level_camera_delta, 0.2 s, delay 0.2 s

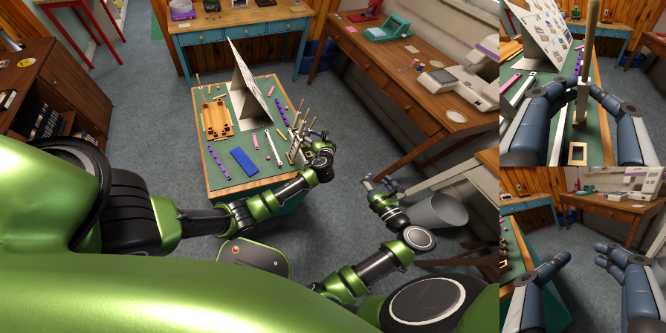R 488 601 287, 36 27 89, 93 -2 -37, 34, tips 0 -26 145, 12 25 146, -12 25 146. L 265 610 518, -25 30 92, 96 0 26, 11, tips 0 15 145, 12 -13 147, -12 -13 147. Base. Camera 735, 0 87 49, 100 0 0

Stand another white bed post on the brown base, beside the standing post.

R500500500500500500499t500501500i500500500m500500500 L500456500500500500489t500490497i500508497m500508497 B500500500
